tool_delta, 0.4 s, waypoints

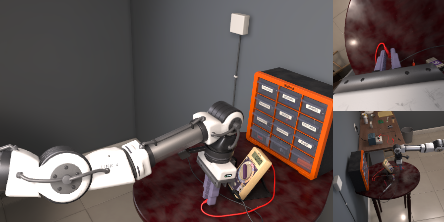R 113 549 621, -9 100 -3, -34 0 94, 14. Camera 1320, 0 44 90, 100 -1 0

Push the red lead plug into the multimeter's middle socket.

R497499503508484475500
